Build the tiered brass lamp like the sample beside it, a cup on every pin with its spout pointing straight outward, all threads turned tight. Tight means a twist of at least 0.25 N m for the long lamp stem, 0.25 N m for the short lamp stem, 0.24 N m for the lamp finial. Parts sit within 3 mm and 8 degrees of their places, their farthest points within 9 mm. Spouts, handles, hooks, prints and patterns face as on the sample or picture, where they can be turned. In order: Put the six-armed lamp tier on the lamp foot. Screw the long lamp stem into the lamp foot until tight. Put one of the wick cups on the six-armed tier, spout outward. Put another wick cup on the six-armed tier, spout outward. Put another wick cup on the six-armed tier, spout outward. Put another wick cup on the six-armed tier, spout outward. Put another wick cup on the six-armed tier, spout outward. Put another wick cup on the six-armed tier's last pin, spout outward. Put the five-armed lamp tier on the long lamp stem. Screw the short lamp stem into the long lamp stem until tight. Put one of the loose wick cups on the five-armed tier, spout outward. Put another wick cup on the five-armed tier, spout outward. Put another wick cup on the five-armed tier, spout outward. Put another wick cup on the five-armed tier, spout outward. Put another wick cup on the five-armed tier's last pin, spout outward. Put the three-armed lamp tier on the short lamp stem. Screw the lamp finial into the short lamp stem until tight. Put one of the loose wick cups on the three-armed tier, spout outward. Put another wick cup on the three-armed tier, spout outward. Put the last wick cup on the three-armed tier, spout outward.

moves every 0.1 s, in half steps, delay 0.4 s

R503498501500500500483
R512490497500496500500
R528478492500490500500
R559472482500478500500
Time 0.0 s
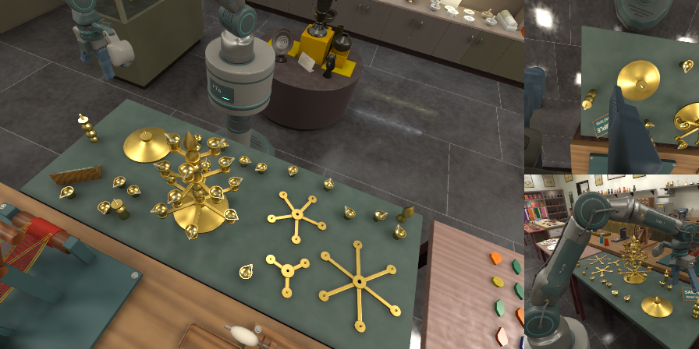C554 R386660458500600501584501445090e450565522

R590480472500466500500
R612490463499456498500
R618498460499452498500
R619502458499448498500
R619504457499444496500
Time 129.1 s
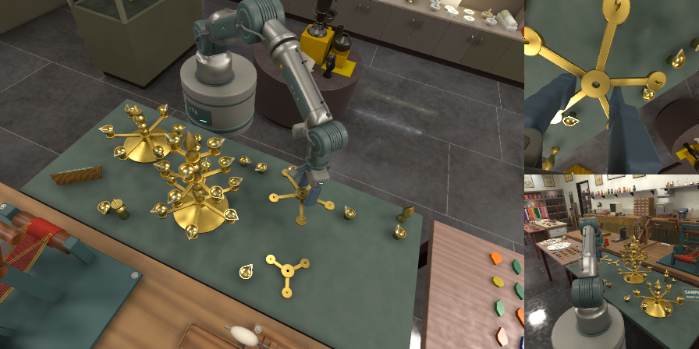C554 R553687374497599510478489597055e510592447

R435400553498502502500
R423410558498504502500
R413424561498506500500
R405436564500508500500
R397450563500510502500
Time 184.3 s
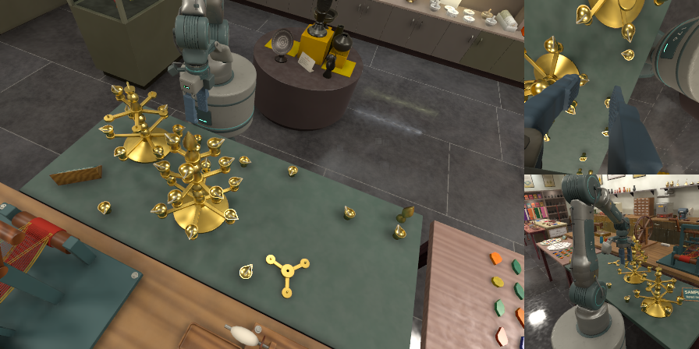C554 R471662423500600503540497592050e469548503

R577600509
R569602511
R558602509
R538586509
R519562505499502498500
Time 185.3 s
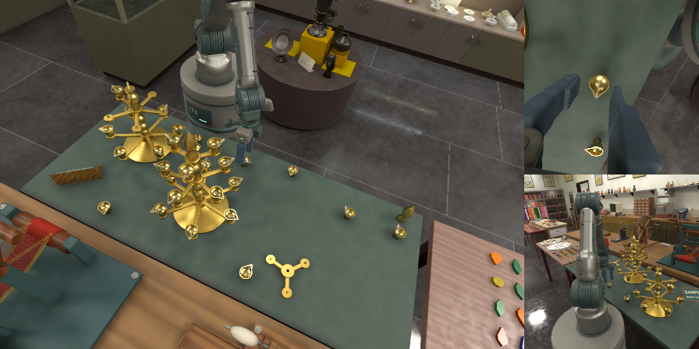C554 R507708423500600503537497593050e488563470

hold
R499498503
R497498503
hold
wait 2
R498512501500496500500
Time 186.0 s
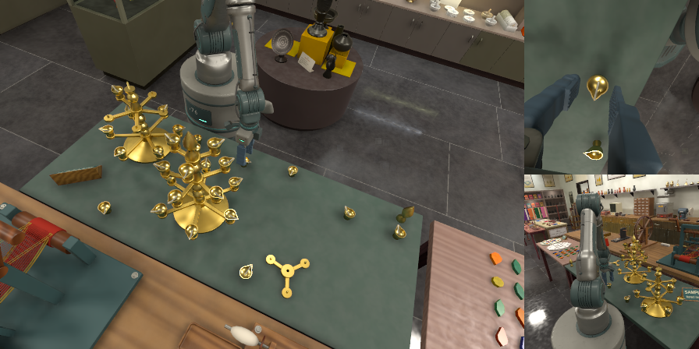C554 R508710423501600503538497593050e489564469

R495526498500494500500
R495540498
R498542501498498501494
R498534501
R497518499
R497506499
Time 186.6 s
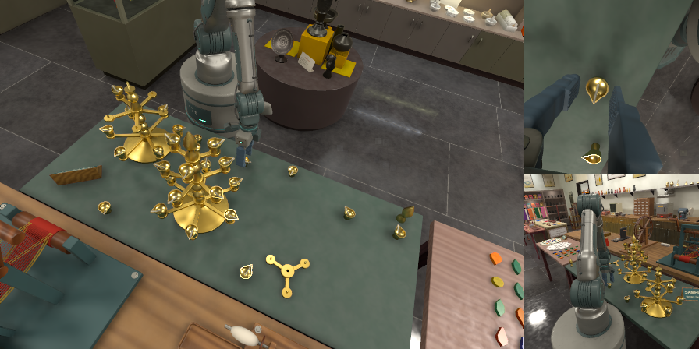C554 R507712423501600503536497593050e489565466

hold
hold
R501496502500500500489
hold
hold
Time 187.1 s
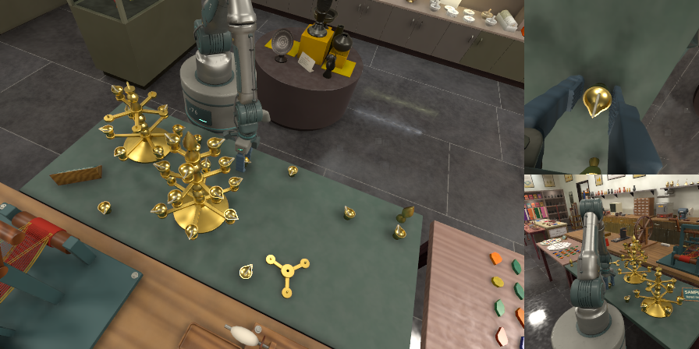C554 R506720422500600503535497594044e491570461

hold
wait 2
R495474504
R489450504500496500500
R469422509500492500500
R450408514500488500500
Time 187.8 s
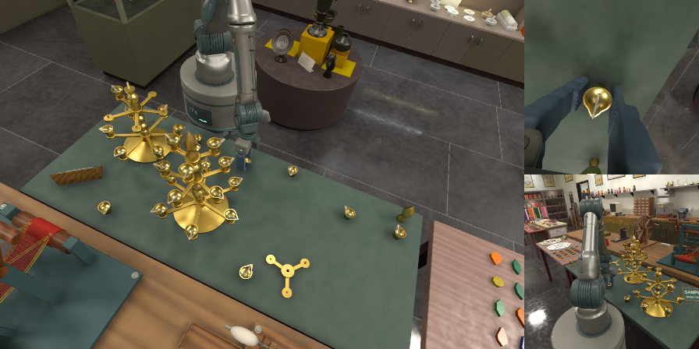C554 R507720423500600503535497594036e491570461

R432400519500484500500
R423402520500482500500
R415408522501480502500
R407414525500478502500
R401422526500480502500
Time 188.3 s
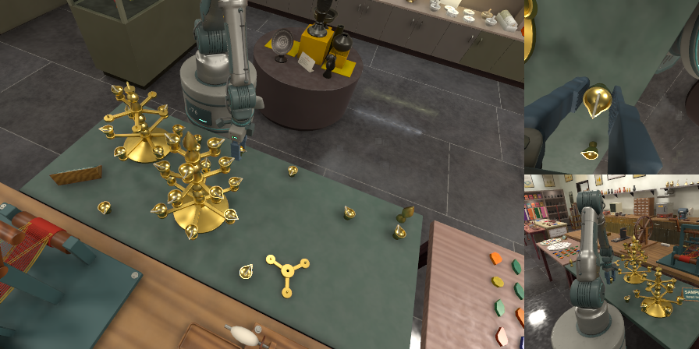C554 R499704424501600502529498596036e484561471

R397430527500482502500
R393438528500484504500
R388444529500488504500
R384450530500492504500
R383456529
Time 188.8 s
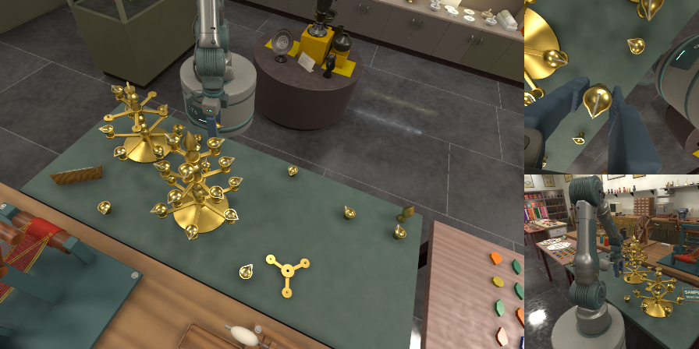C554 R476682430501600502511497599036e471550494

R387464528502500502500
R397472525502504502500
R423492518500506504500
R451510514
R476512507
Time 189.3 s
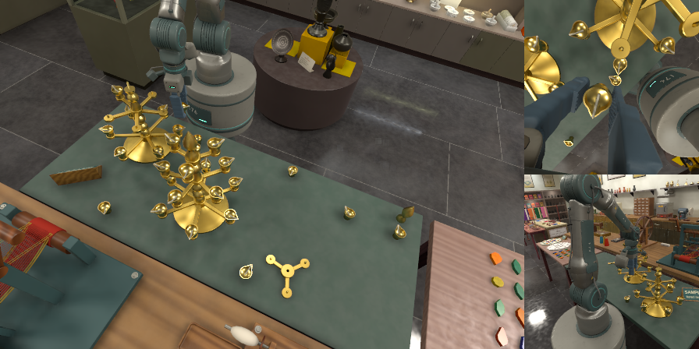C554 R447669437501600502503498600036e465548509

hold
hold
R502498502
hold
hold
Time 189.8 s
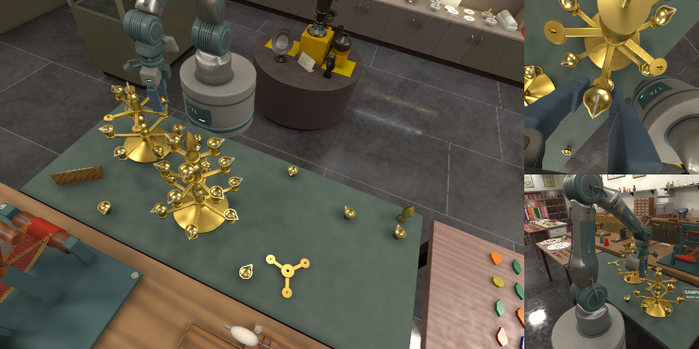C554 R433669440500600503506497600036e463548509

R500502502
R502508502502500500500
R502512502
R502510502500500500500
R502510502
R500512502
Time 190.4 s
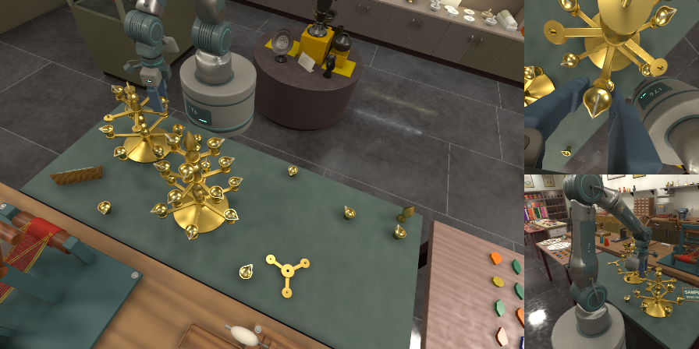C554 R433669440499600503506497600036e463548509

R500514502
R500512502
hold
hold
R500502502502500500511
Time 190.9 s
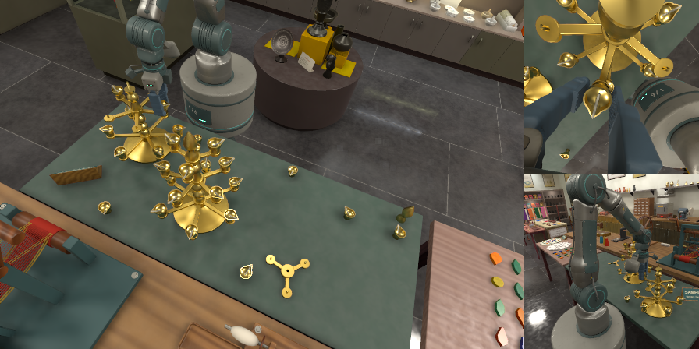C554 R433673440499600503506497600036e462548506

R500500504
R500500506
hold
R502498506
hold
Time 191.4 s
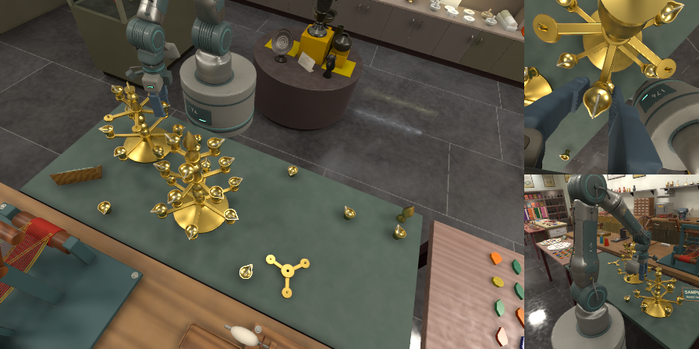C554 R433674440499600503506497600036e462548505

hold
hold
R500472502
R502448502500500500503
R512440499498496500500
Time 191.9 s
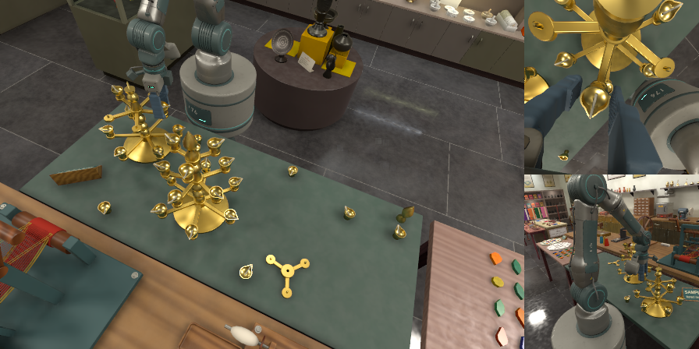C554 R433674441499600504506496600047e462548506

R528450494500490500500
R561474485500478500500
R593494478500466500500
R617512472500456498500
R625518471500454498500
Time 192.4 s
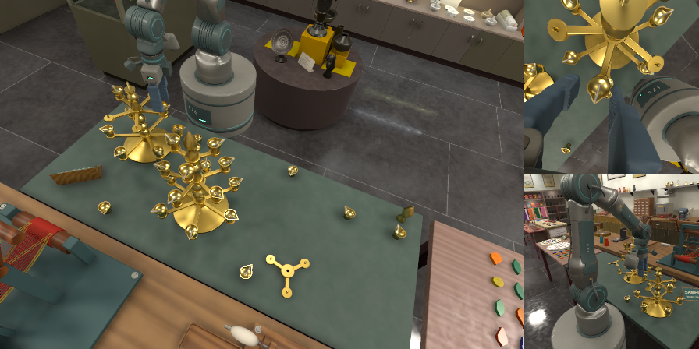C554 R435665440499600503504497600050e464547511

R627524469500454498500
R627526471499454498500
R629528471499454496500
R627530471500456496500
R626534471499460497500
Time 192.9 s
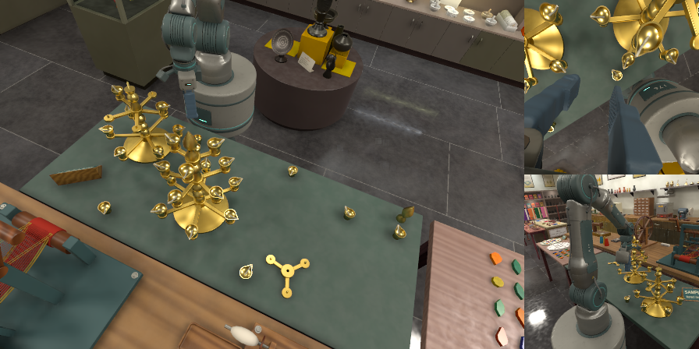C554 R460666433497600503471496596050e467547511

R625538470499462497500
R623542470500464497500
R620548472498466496500
R617554473499468496500
R613560474500472497500
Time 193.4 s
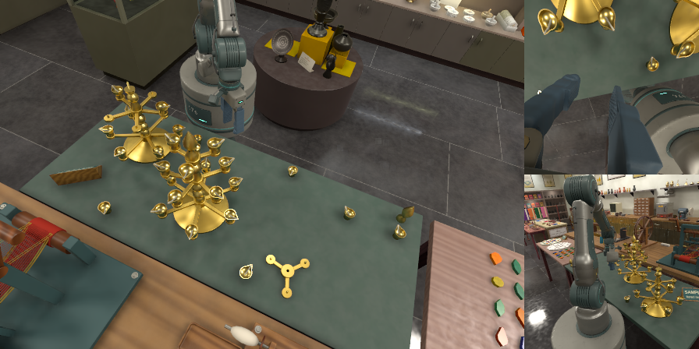C554 R493674425496600503437496577050e474550497

R611566473500474497500
R607572475499476496500
R600576478498478497500
R590578479499482498500
R567570484499488498500
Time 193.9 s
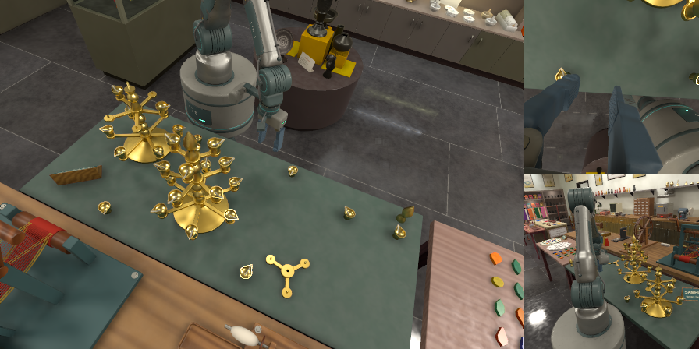C554 R523688417496600502417495556050e490558480

R540556491498494496500
R516530497498496496500
hold
hold
hold
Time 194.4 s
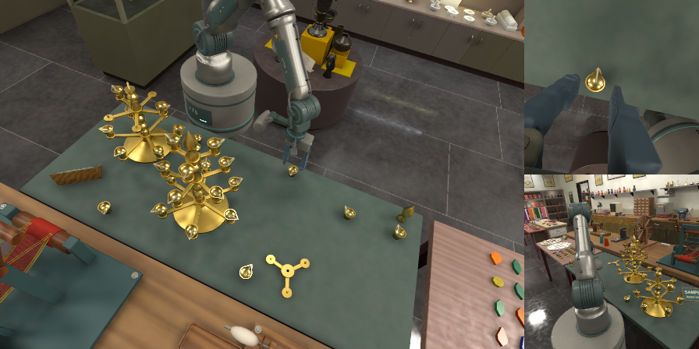C554 R545707412496600502410496542050e507573466

R498512501
R498526501
R498540501498500501500
R501544502498500501494
R503536501
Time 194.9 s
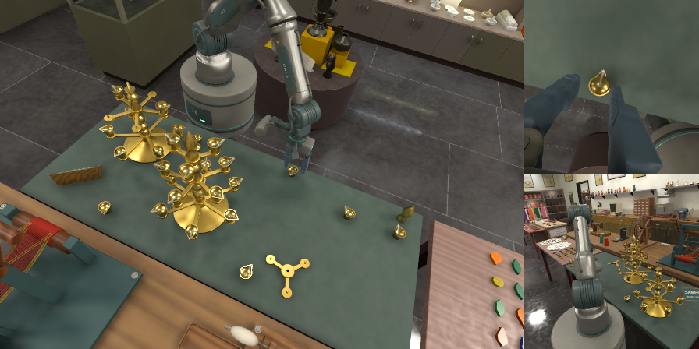C554 R547710411498600502409497541050e509575464

R504520500
hold
hold
R499498503500500500489
hold
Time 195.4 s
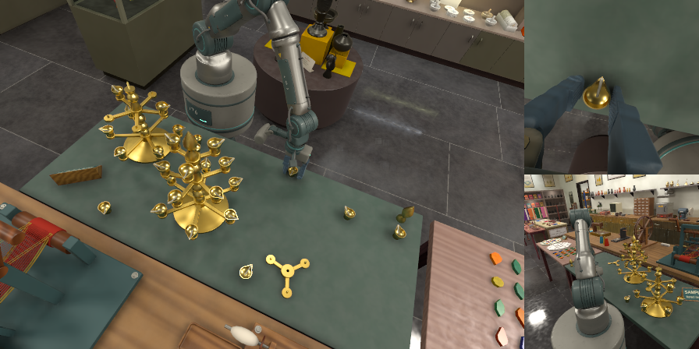C554 R547720411497600501409497541044e513580460

hold
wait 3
R496478500
R487454500
R466428498499502498500
R446416496500504500500
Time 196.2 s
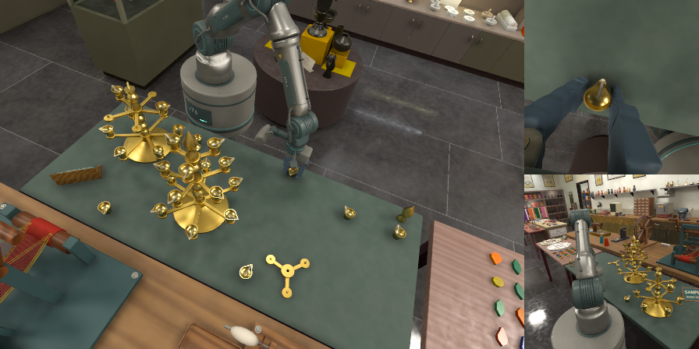C554 R547720411497600501409497541036e513581459

R427408494500506500500
R417408493500506500500
R411410494501506502500
R406414495501506502500
R403418495501506502500
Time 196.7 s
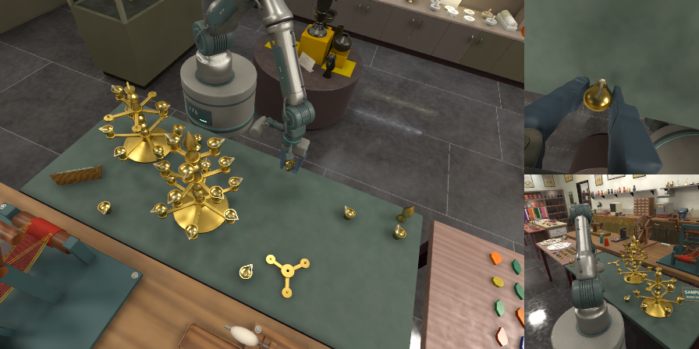C554 R541708410498600501410498542036e506573464

R399422496499508503500
R396426497499508503500
R392432498501508502500
R386440503501510502500
R385448506501510502500
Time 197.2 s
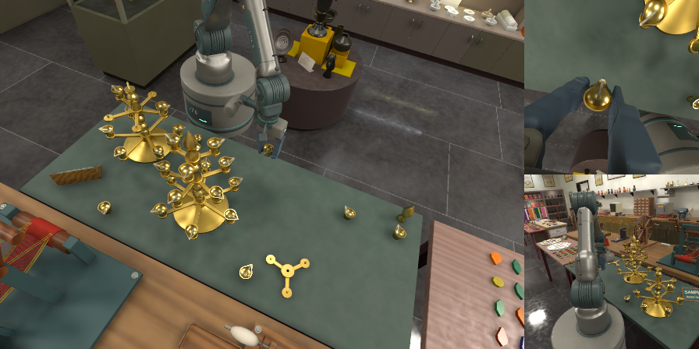C554 R518686408498600501412498547036e489560475

R382454507499510503500
R379460509499512503500
R376468513499514503500
R376474514501514502500
R375478516501514502500
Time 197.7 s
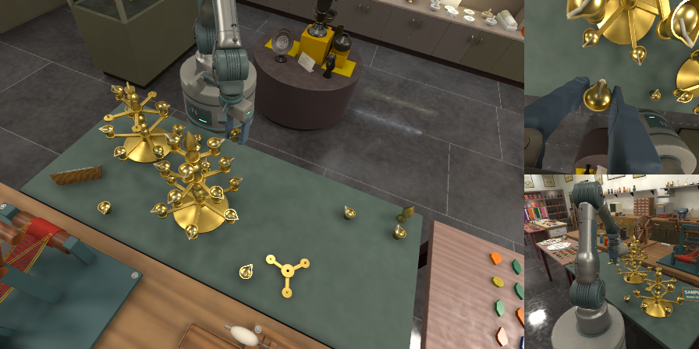C554 R490669408498600502416498554036e475553486

R375482519500514503500
R374484523500514503500
R375488526500516503500
R374490528500516503500
R375490529500516503500
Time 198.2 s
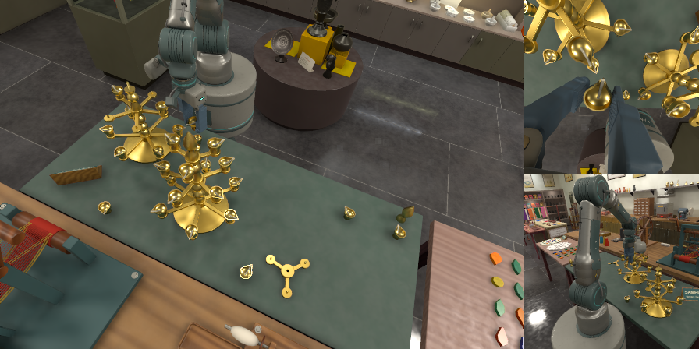C554 R458662410499600502423498564036e466551492

R376490532501518501500
R377492533501518501500
R376496536500518503500
R380502537500516503500
R392520536500516503500
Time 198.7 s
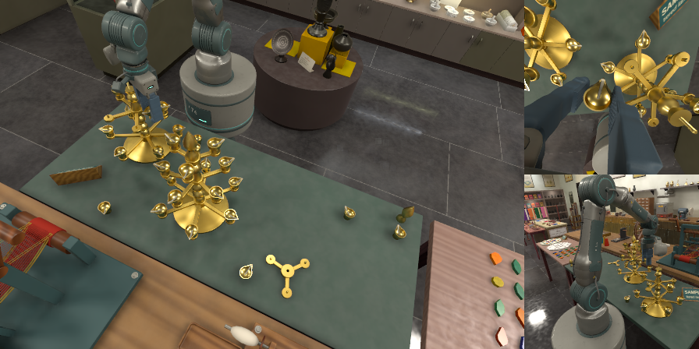C554 R426659417499600502432498573036e458551495

R409538531500514503500
R441548520
R470546509
R491530504
hold
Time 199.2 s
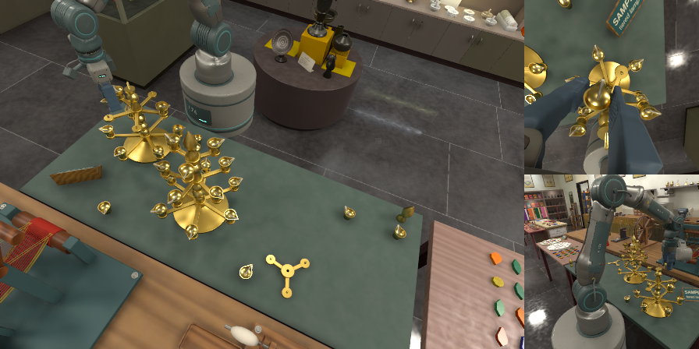C554 R396660425499600502444498583036e447553493

hold
hold
hold
hold
R504498500
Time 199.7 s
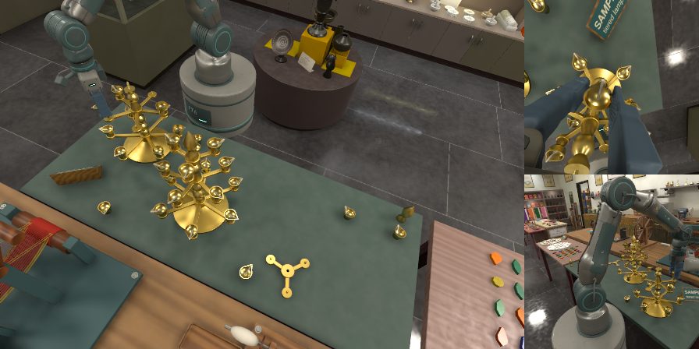C554 R387669428498600502447497585036e442555490

hold
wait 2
R504502500501502498500
R506508501
R506510501
R503510502
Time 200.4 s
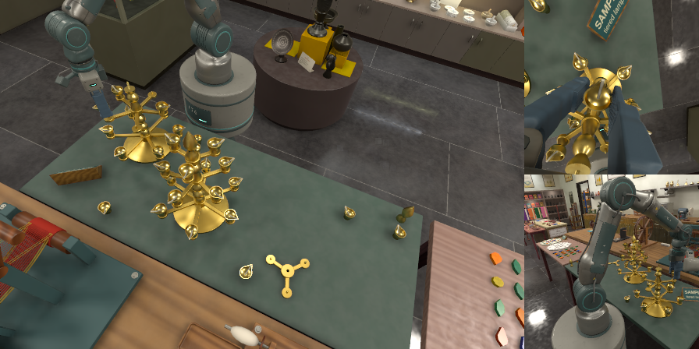C554 R388669428498600502447497585036e442555490

R502510501
R502512501
R502512501
R502512501
hold
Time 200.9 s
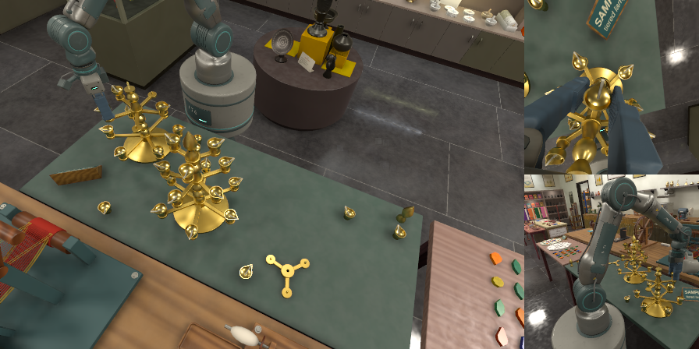C554 R389671428499600503448497585036e441556489

hold
R502502501502500501511
R501500503
hold
R500500504
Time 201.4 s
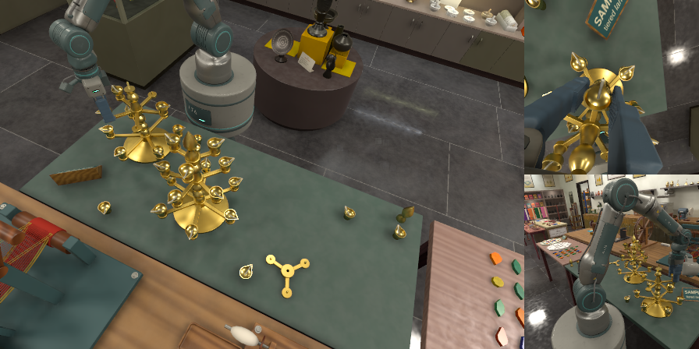C554 R388674428499600503448497585036e440556488

hold
hold
hold
hold
R502474501
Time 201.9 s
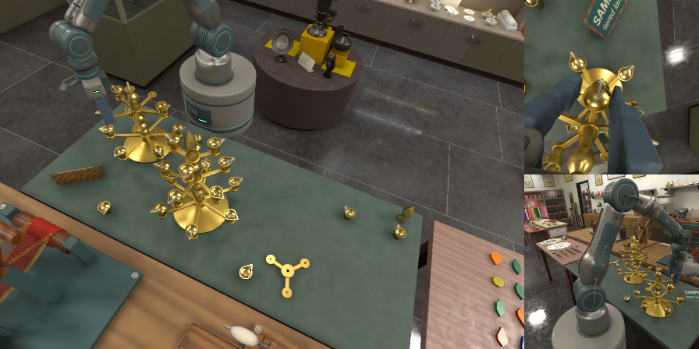C554 R388674428499600503448497585047e440557487

R502450501500502500503
R503436495500512500500
R503444483500526500500
R501458457500550500500
R501476436501572498500
R500488425501586498500
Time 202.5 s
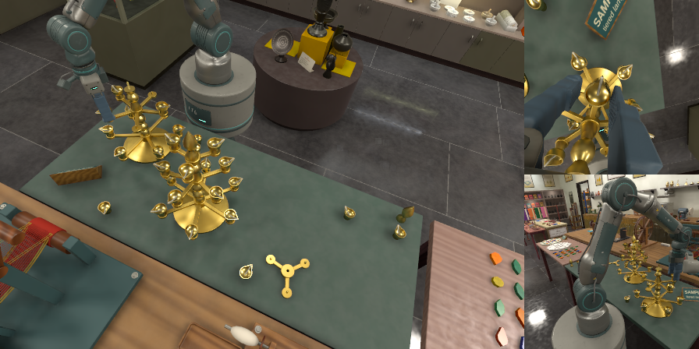C554 R388670428499600503448497585047e442555489

R501494427500592498500
R503496434498594500500
R504498437498594500500
R503500441498594501500
R501504444499594498500
